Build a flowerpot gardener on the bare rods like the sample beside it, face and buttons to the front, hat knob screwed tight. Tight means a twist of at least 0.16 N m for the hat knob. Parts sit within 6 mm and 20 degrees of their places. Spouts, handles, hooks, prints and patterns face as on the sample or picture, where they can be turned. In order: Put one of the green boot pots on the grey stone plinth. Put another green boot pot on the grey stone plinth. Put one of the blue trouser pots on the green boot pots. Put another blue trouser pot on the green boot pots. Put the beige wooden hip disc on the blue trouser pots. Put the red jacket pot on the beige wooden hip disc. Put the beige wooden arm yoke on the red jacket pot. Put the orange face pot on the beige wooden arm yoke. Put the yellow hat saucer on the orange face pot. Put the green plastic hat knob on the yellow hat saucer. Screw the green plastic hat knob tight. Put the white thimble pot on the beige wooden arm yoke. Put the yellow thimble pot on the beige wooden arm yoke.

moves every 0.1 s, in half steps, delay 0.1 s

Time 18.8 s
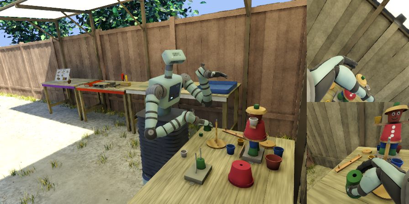C517 R592659599542567561582500443041t513512604i518564605m503567605e487651567 L613568597489508401401495510081t513510603i518411604m503410605e609633663

R453464410498516501500
R455462412498518501500
R455462412498518501500
R455464412498516501500
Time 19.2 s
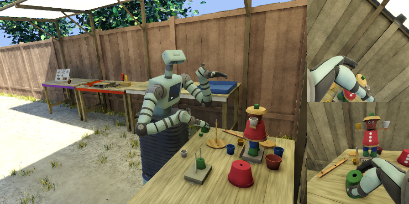C517 R581651576550568554573500432041t513512604i518564605m503567605e470635558 L613568597489508401401495510081t513510603i518411604m503410605e609633662

R453464410498516501500
R455464409498518501500
R456464411500518500500
R456466411499518498500
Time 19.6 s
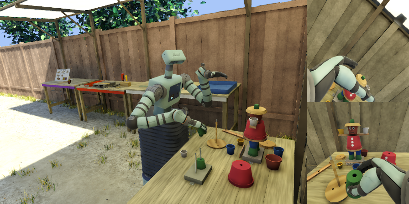C517 R573644557555568548566501425041t513512604i518564605m503567605e460623555 L613568597489508401401495510081t513510603i518411604m503410605e609633662

R455468409497518500500e466452505
R457470408498520501500e474462505
R457472408500522500500
R460474405500524500500
